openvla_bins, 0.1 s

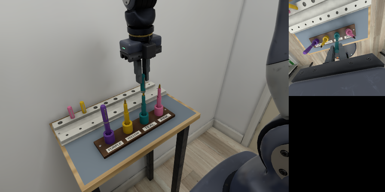R -6 -56 540, 3 82 57, 79 -37 49, 15. Base. Camera 434, -3 -82 -57

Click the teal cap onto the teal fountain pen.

128 131 130 128 128 128 0 128 128 128
